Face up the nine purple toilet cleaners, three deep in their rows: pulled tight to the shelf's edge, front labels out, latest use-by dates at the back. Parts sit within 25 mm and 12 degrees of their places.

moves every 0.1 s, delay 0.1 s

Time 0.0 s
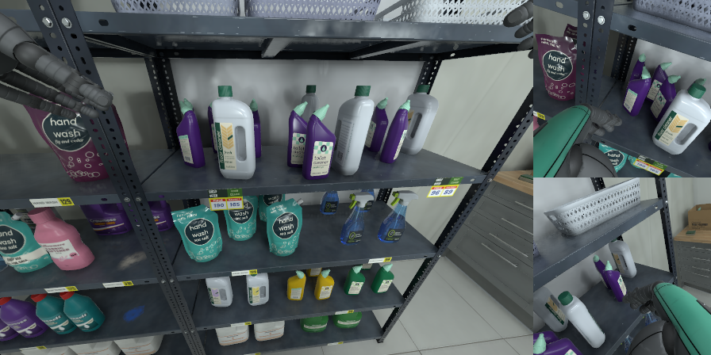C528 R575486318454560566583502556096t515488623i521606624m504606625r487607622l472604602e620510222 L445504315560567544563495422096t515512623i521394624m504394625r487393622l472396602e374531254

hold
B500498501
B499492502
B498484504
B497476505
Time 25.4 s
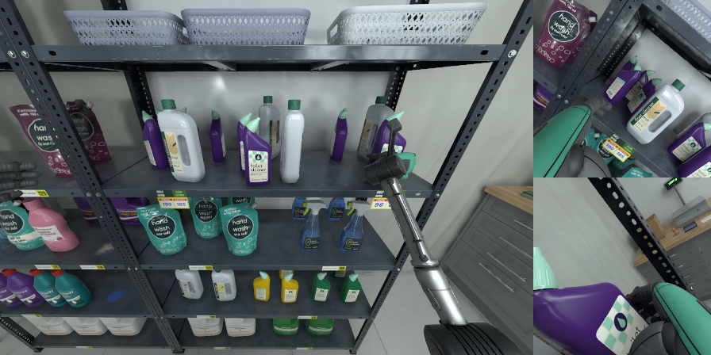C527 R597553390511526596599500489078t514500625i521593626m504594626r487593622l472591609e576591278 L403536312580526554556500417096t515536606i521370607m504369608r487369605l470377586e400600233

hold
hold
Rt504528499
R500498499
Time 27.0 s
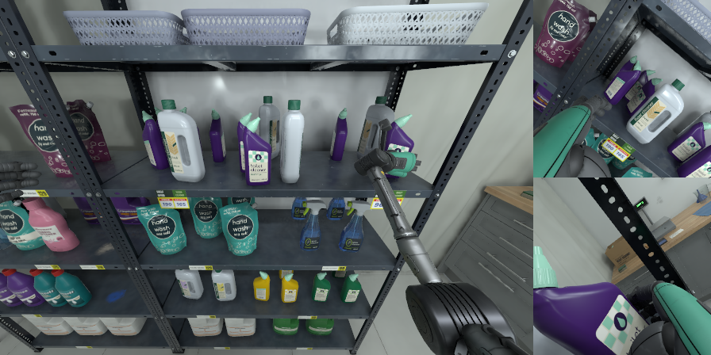C527 R610557398534526590594500465078t515500625i521593626m504594626r487593622l472591609e572582288 L403536312580526554556500417096t515536606i521370607m504369608r487369605l470377586e400600233

hold
hold
hold
R500502499t500514501i499492501m500497500r500498500
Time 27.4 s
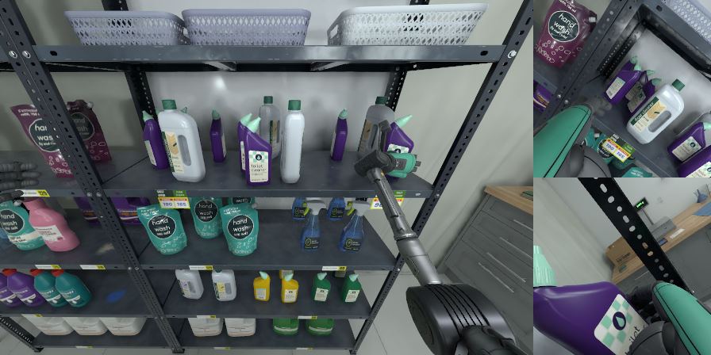C527 R610557398534526591594500465078t517500625i521593626m504593626r488593622l472591609e572582288 L403536312580526554556500417096t515536606i521370607m504369608r487369605l470377586e400600233

Rt499500500i499500500m500501500r500501500
R500501498t499499500i500501500l500501500
Rt500499500i500502500m500502500r500502500l500502499
Ri500502500m500503500r500503500l500503499
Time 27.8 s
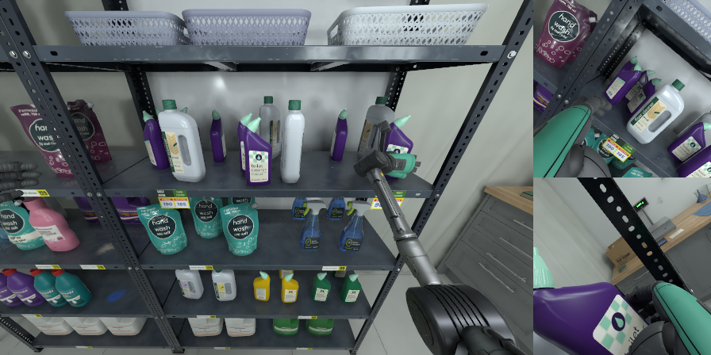C527 R609557398534526590594500465082t516496624i521594626m504594626r488594622l472592608e573583288 L403536312580526554556500417096t515536606i521370607m504369608r487369605l470377586e400600234

R500499497t500500501i500503500m500503500r500503500
R496495490t499494499i500508499m500509500r500508500l500507497
R494490481499500500500t498486496i500513496m500514498r500513498l500513493
R494485472497499501500t499487495i500512496m500513497r500514497e507510490
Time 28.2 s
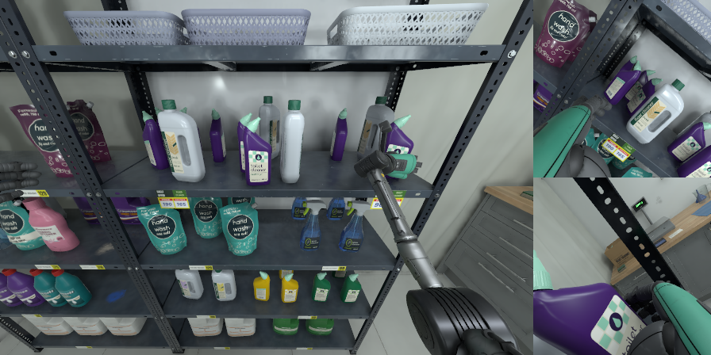C527 R609557396534526590594500465089t516494625i521599626m504599626r488598622l472595607e572584287 L403536312580526554556500417096t515536606i521370607m504369608r487369605l470377586e400600233

R497481466496498502500t499492497
R502480464498496501500t500498499
R506481463500495500500l500503498
R510483464502495499500
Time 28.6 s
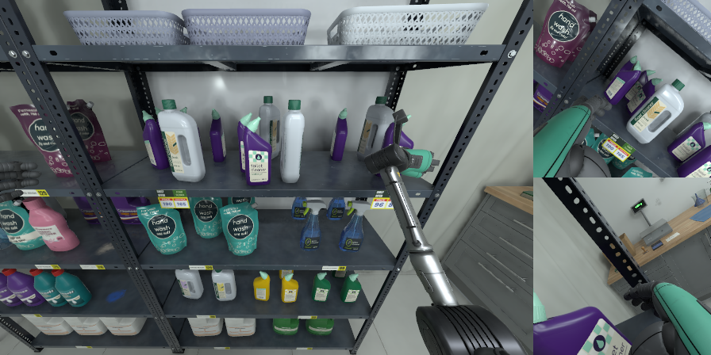C527 R607549383530530590595501468096t515482620i521610622m504612623r487612619l473603603e576589282 L403536312580526554556500417096t515536606i521370607m504369608r487369605l470377586e400600234

R512485465504494499500e517513476
R515487462507493498500e520515469
R518488458509493498500e519517462
R520491455510492498500e516518457
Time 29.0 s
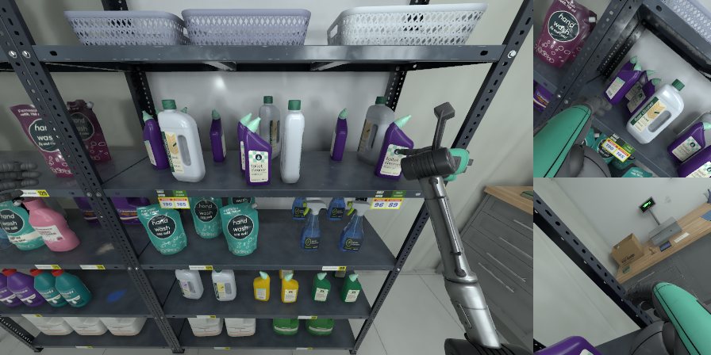C527 R612543367523524594597501477096t515483621i521610622m504612623r488612619l474603603e583595271 L403536312580526554556500417096t515536606i521370607m504369608r487369605l470377586e400600233

R522494453508492498500e514517454
R522497453504492499500e513513456
R521497454499492500500e512507461
R519497460494493501500e514500471
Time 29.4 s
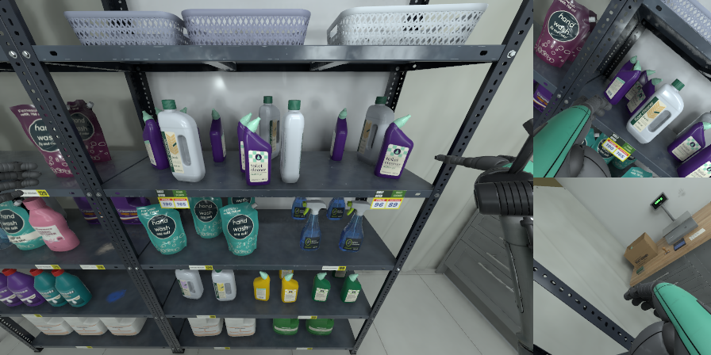C527 R621540347511514598599500489096t515483621i521610622m504612623r488612619l474603603e589602252 L403536312580526554556500417096t515536606i521370607m504369608r487369605l470377586e400600234

R516497467491494500500
R512498473491495500500
R510499478494496500500
R506499488
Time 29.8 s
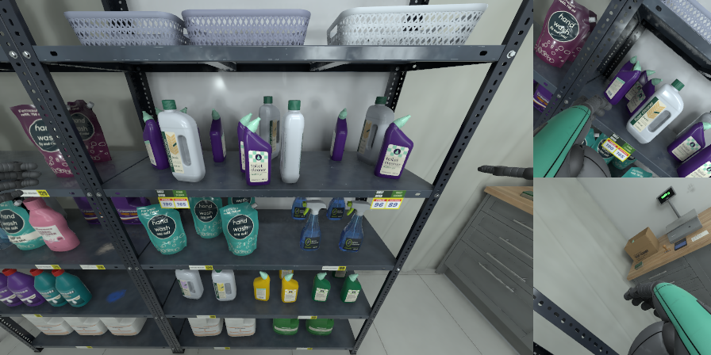C527 R627539332502524597600500498096t515483621i521610622m504612623r488612619l474603603e594601242 L403536312580526554556500417096t515536606i521370607m504369608r487369605l470377586e400600234

R502500496
hold
hold
hold
hold
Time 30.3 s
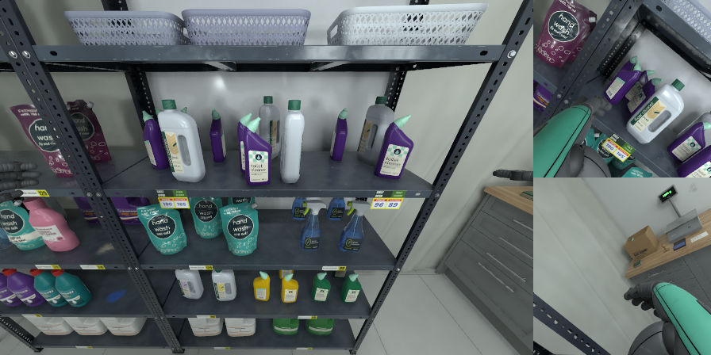C527 R629539329500526597600500500096t515483621i521610622m504612623r488612619l474603603e595601241 L403536312580526554556500417096t515536606i521370607m504369608r487369605l470377586e400600234

hold
R501500501
L500500500
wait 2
B501502500
B505510500
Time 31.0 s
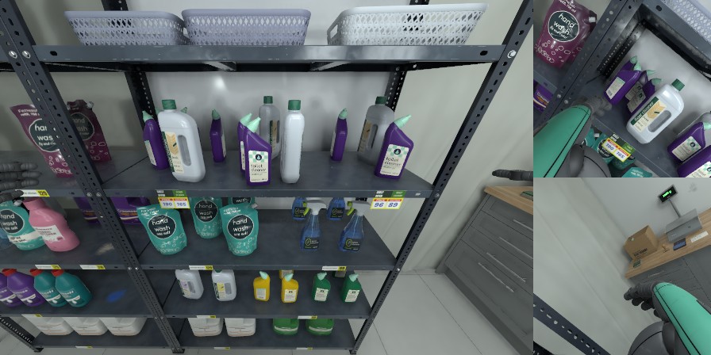C527 R629539329500526597600500500096t515483621i521610622m504612623r488612619l474603603e595601241 L403536312580526554556500417096t515536606i521370607m504369608r487369605l470377586e400600234

B512521500
B518532501
B523541501
L492504505500500499500 B527548501
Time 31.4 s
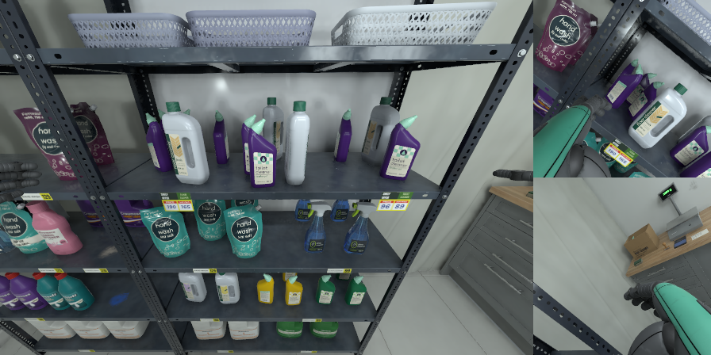C527 R629540329500525597600501500096t515483621i521610622m504612623r488612619l474603603e592601242 L403535313580526554556501417096t515536606i521370607m504369608r487369605l470377586e398600235

R495499502 B530554501
B531557501
B531557501
B530555501
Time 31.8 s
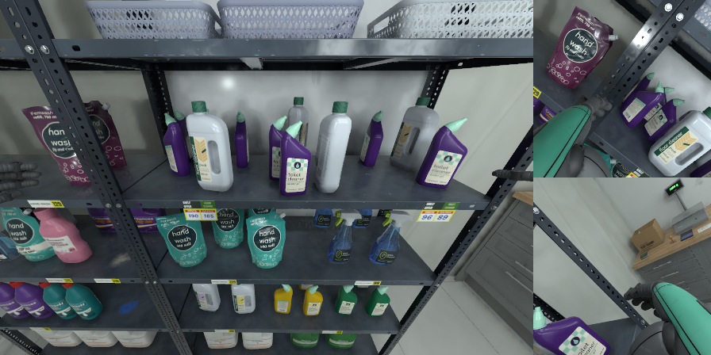C527 R629539329500526597600500500096t515483621i521610622m504612623r488612619l474603603e594601241 L403536312580526554556501417096t515536606i521370607m504369608r487369605l470377586e400600233

B528552501
B525546501
B521538501
B516529500
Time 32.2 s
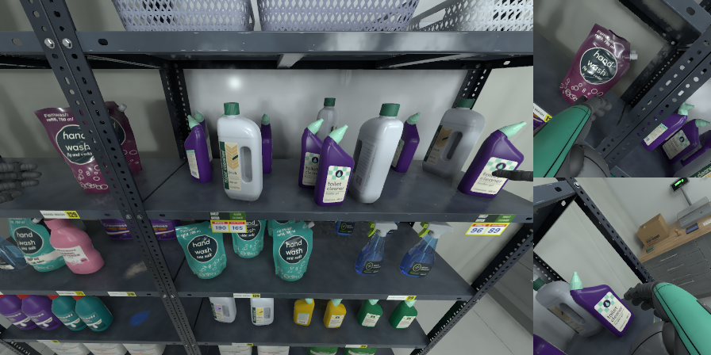C528 R629539329500526597600500500096t515483621i521610622m504612623r488612619l474603603e596601240 L403537312580526554556500417096t515536606i521370607m504369608r487369605l470377586e401600233

B511518500
B505508500
hold
hold
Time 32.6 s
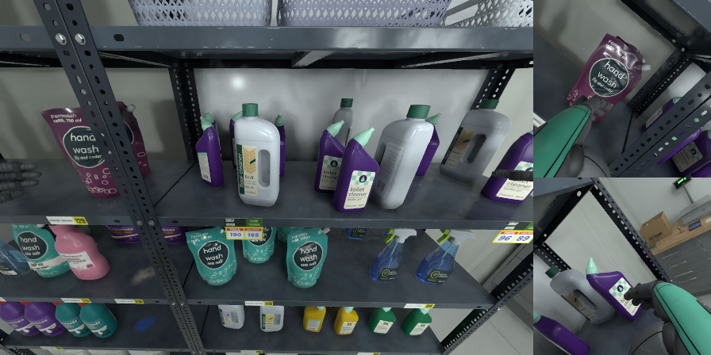C528 R629539329500526597600500500096t515483621i521610622m504612623r488612619l474603603e596601240 L403537312580525554556500417096t515536606i521370607m504369608r487369605l470377586e402600233

L502498498
hold
hold
hold
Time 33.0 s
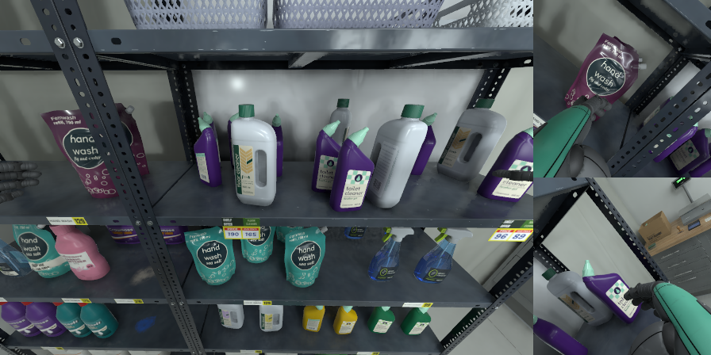C527 R629539329500526597600500500096t515483621i521610622m504612623r488612619l474603603e594601241 L403536312580526554556501417096t515536606i521370607m504369608r487369605l470377586e400600234

hold
hold
hold
R501506509t500504502i500496502m500497502r500497502l499497502
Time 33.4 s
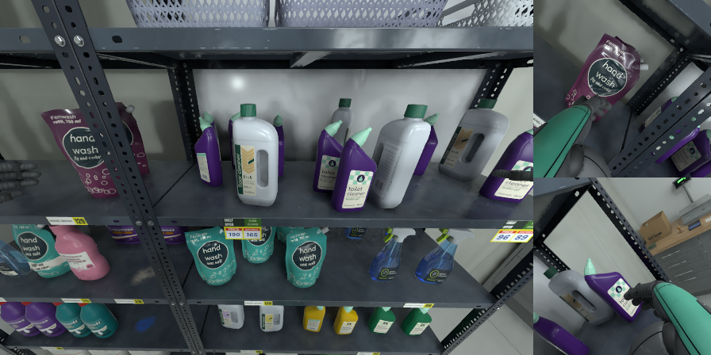C527 R629539329500526597600500500096t515483621i521610622m504612623r488612619l474603603e594601241 L403536312580526554556501417096t515536606i521370607m504369608r487369605l470377586e400600234

R502512521500501500500t500510504i500491504m500491503r500491503l499492504
R505518531500503500500t500514503i500487503m500487502r500487502l499491505
R506522538500503500500t500512502i500489502m500488501r500488501l500497502e496500510
R507523542500503500500i500491500m500488500r500489500l500498501e497499514
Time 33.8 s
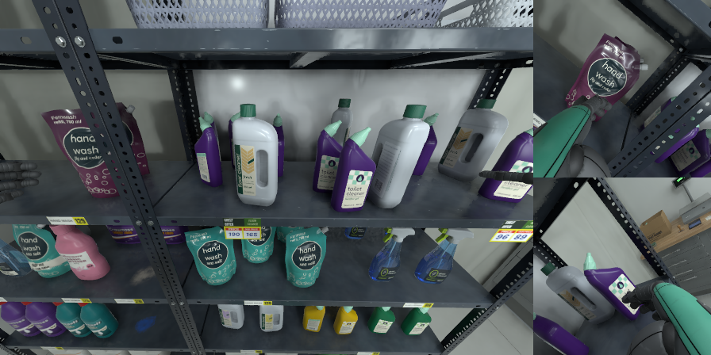C527 R630544337502526597600500498096t515491624i521602625m504604625r488604622l472596607e593602243 L403536312580526554556501417096t515536606i521370607m504369608r487369605l470377586e400600234

R508522544500503500500t499505500m500495500r500495500l500498501e496497519
R507520545500503500500t500505500i500496500m500495500r500495500l500498501e495496524
R507516547501503500500t500503500i500499500m500499500e495493528
R507512548501504500500t500511501i499494501m500496500e495490532
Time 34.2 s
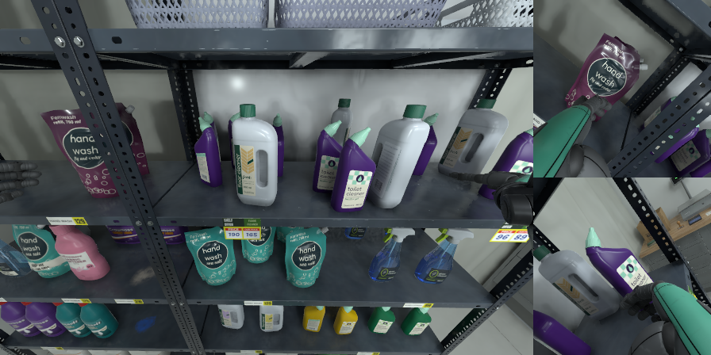C527 R633553355506526596600500494078t515500624i521593625m504593625r488594621l472593608e592601251 L403536312580526554556501417096t515536606i521370607m504369608r487369605l470377586e400600234

R507507548500504500500t500503500i500499500m500499500e495486535
R507503543500503500500t500510500i500495500m500497500e495484534
R506500538500503500500t500496499i500501499m499500500e495484531
R505499530e495485525
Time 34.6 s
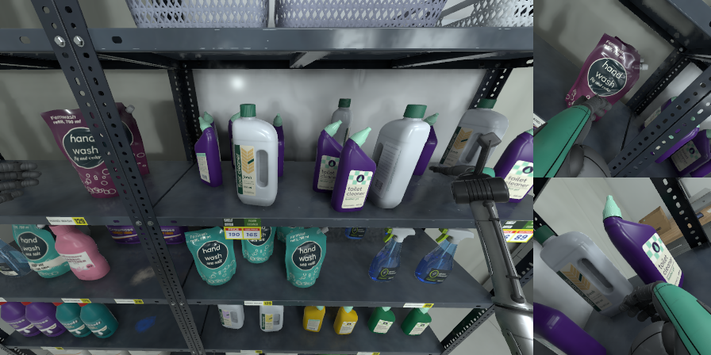C527 R636557375510526596599500489068t515507625i521589626m504591625r488592622l472593608e590595265 L403536312580526554556501417096t515536606i521370607m504369608r487369605l470377586e400600233

R504499522500502501500m500501500e496488518
R502498511t500497500
hold
hold
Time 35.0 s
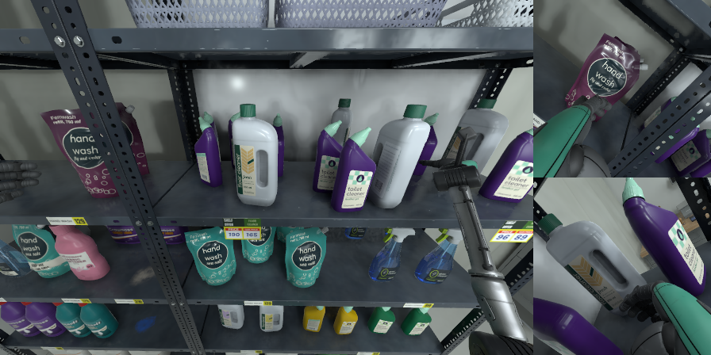C527 R638557385513526596599500487072t515503624i521590625m504591625r488592622l472593608e588590273 L403536312580526554556501417096t515536606i521370607m504369608r487369605l470377586e400600233

hold
R501500512500503500500
R500500524500506500500
R499500529500506500500
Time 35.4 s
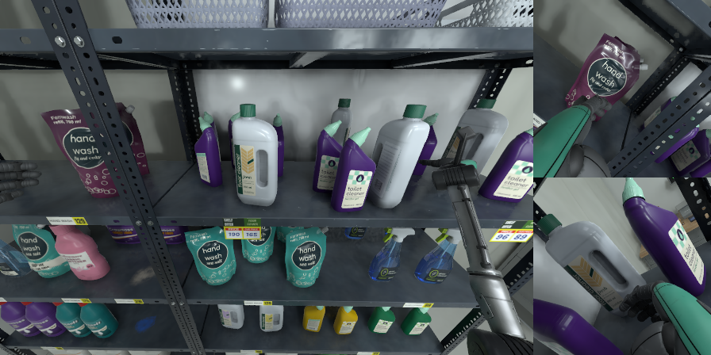C527 R638557387514526596599500485073t515503624i521590625m504591625r488592622l472593608e587589275 L403536312580526554556501417096t515536606i521370607m504369608r487369605l470377586e400600234

R499500528500504500500
R502499526
R505499525500501500500
R506499522
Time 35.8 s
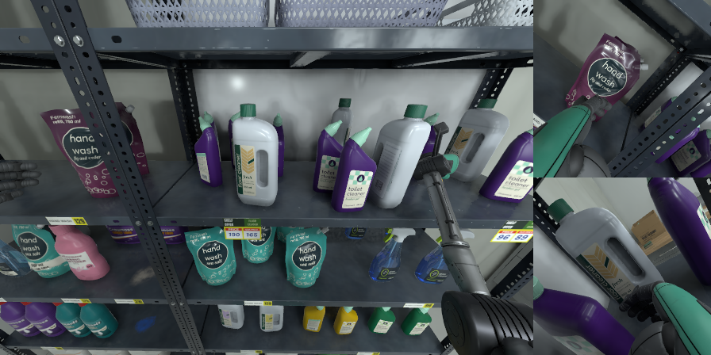C527 R639557399520526594598500479073t515503624i521590625m504591625r488592622l472593608e583581284 L403536312580526554556500417096t515536606i521370607m504369608r487369605l470377586e400600233

R505499518
R502500511
hold
hold
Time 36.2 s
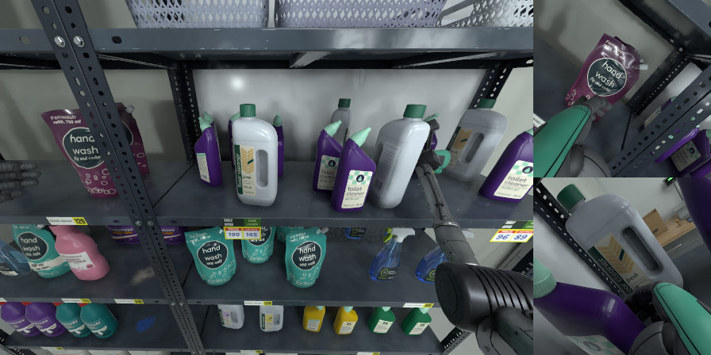C527 R640557407520526594598500479073t515503624i521590625m504591625r488592622l472593608e582572290 L403536312580526554556501417096t515536606i521370607m504369608r487369605l470377586e400600233

hold
hold
hold
Rt500506500i500493500m500494500r500494500l500495501
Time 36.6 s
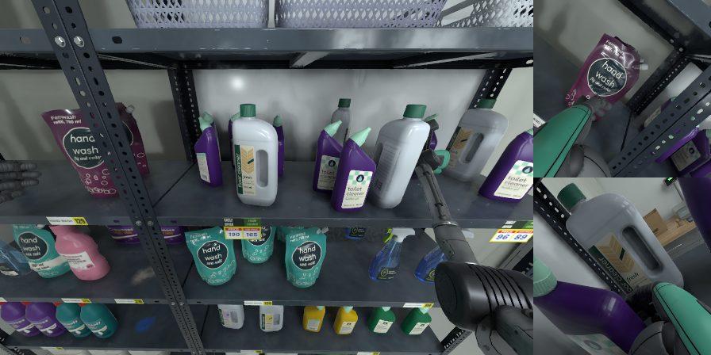C527 R640557407521526594598500479073t515503624i521590625m504591625r488592622l472593608e582572291 L403536312580526554556501417096t515536606i521370607m504369608r487369605l470377586e400600234

R501500501t500512500i500487500m500489500r500489500l500489501
R501500502t500512500i500487500m500488500r500488500l500488501
Rt500511500i500488500m500488500r500488500l500488500
Rt500510500i500488500m500488500r500488500l500488500
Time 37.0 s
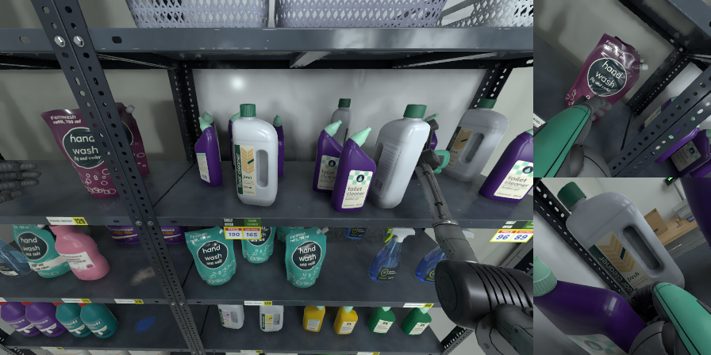C527 R641557407521526594598500479050t515514624i521578625m504580625r488581622l473581609e582572291 L403536312580526554556501417096t515536606i521370607m504369608r487369605l470377586e400600234

Rt500498500i500493500m500492500l500494500
Rt501508499i500497499m500500499r500499500l500499500
Rt502522496i500494498m500500498r500498499
Rt502532493i500491498m500499499r500498499
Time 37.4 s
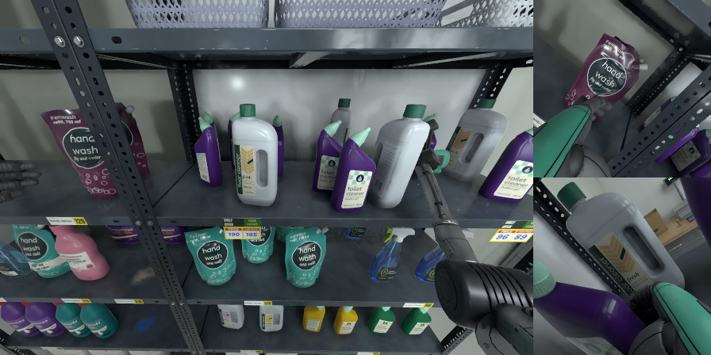C527 R641557407520526594598500479045t515514624i521573625m504574625r488573622l473574609e582572291 L403536312580526554556501417096t515536606i521370607m504369608r487369605l470377586e400600234

Rt502528494i500488498m500496499
Rt501529493i499483497m500491499l500496500
Ri499482496m500490498
Rl500499500
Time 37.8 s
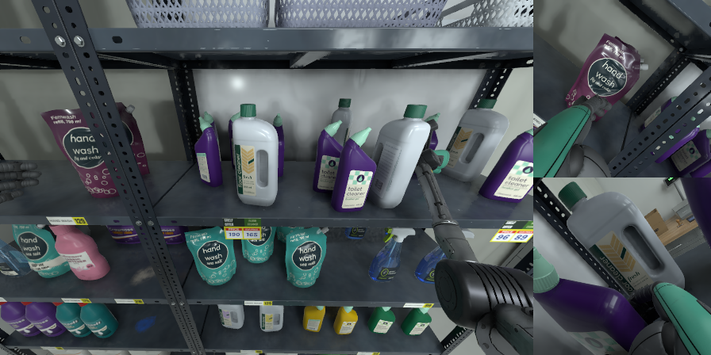C527 R641557407521526594598500479042t516518624i521574625m504574625r487574622l472573609e582572291 L403536312580526554556501417096t515536606i521370607m504369608r487369605l470377586e400600234

Rl500499500
hold
R500498500
R500495500
R500492497501498500500
